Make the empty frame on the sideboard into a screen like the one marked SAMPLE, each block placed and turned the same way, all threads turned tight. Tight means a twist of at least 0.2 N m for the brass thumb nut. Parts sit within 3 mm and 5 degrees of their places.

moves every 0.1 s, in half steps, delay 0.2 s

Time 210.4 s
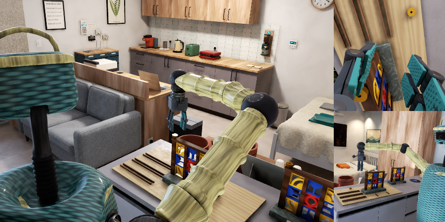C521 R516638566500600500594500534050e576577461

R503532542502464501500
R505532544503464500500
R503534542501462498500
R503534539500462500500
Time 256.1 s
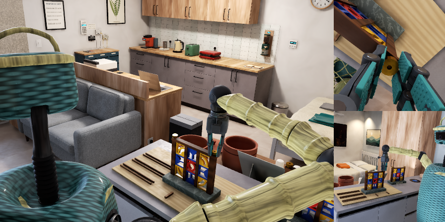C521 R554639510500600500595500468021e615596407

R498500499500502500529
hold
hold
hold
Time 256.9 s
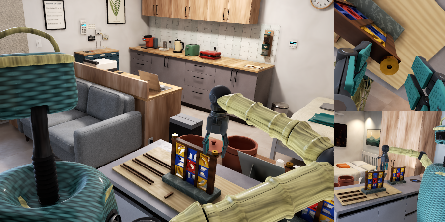C521 R554638510500600500594500466073e615595407

R486454498511506496500
R470466498519510493500
R459484496525512489500
R453496497529514488500
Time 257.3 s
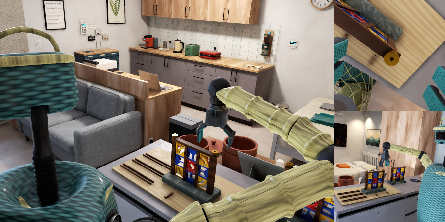C521 R552630510502600506593500463112e615593407

R450502497529516488500
R450502497529516485500
R450502497527516484500
R451502495527516484500
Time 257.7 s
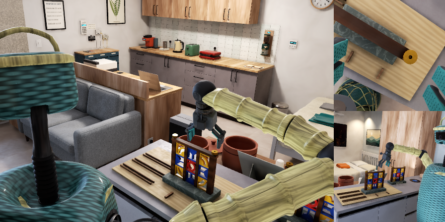C521 R542629510514596526588500452112e614591406

R450502494527514484500
R451502495526514482500e475468536
R451504495526516482500
R450504497524516481500
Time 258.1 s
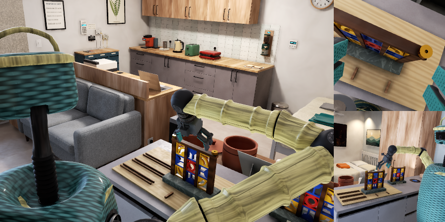C521 R531630509529586542582500442112e610584410

R451500495524514478500
R451500495522514480500
R453502494521514481500
R457502495517512483500e431438554
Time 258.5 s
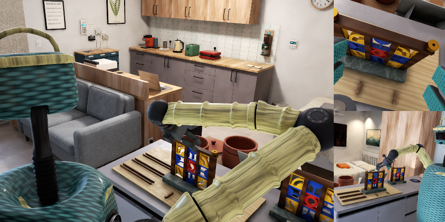C521 R521630508547572552574500433112e601574421

R461502496514510486500e424428540
R467500496509506489500e433436527
R473500495505504494500e449454517
R486502498e472476508
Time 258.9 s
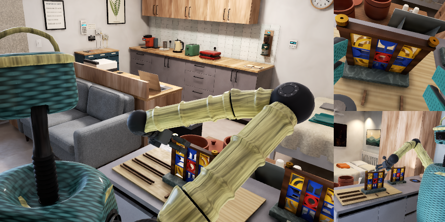C521 R512631507559559555568501427112e586560432

R497502500
hold
hold
hold
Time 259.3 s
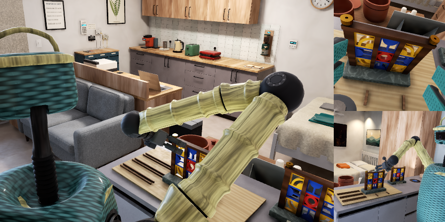C521 R510632507561557555567500426112e579554435

hold
hold
R499502502
R499502502
hold
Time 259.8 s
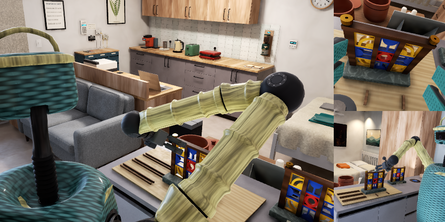C521 R510631507561557555567500426112e579554435

hold
hold
hold
hold
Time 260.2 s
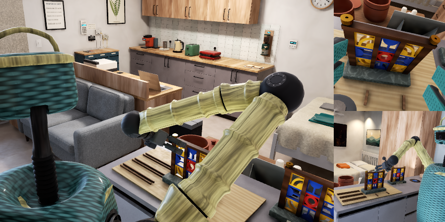C521 R510632507561557555567500426112e579554435

hold
hold
hold
hold
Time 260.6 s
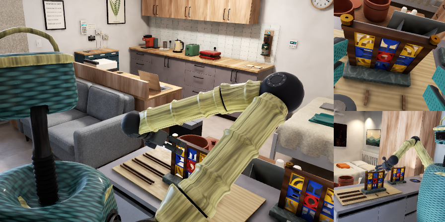C521 R510632507561557555567500426112e579554435

done
